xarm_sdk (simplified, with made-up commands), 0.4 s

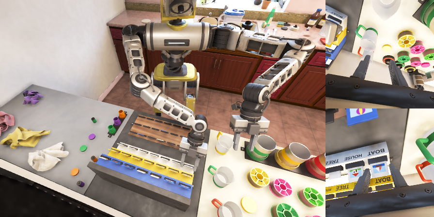R 559 68 46, 52 -15 -84, 26 97 -1, 46. L 526 261 186, 49 0 -87, 0 100 0, 46. Base. Camera 794 -10 714, -64 -7 -76, -7 100 -3
right.set_servo_cartesian([559.1, 68.3, 45.7, -179.6, 33.0, 165.0])
right.set_gripper_position(358)
left.set_servo_cartesian([525.9, 261.1, 185.5, 179.7, 29.5, 179.7])
left.set_gripper_position(357)
base.move(0.0, 0.0, 0.0)

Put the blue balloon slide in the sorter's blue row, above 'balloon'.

right.set_servo_cartesian([550.5, 70.8, 49.3, -179.6, 33.1, 165.1])
left.set_servo_cartesian([525.9, 261.0, 185.7, 179.7, 29.5, 179.7])
